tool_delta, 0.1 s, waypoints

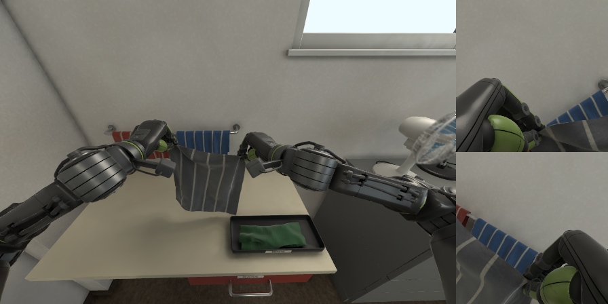R 43 276 377, -37 80 46, -20 -55 81, 0, tips 12 43 125, 21 52 126, 4 52 126, -13 47 122, -27 49 109. L -164 233 383, 12 72 68, -5 69 -72, 0, tips 13 -43 124, 22 -49 125, 2 -48 125, -13 -47 122, -28 -49 109. Base. Head 0 34. Camera 1380, 0 57 82, 100 0 0

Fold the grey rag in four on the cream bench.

R499501495497495503500t506530485i499481491m501491495r500500500l500501500 L499503500500500500500t506472486i497516493m503508496r500499500l500499500 B500500500
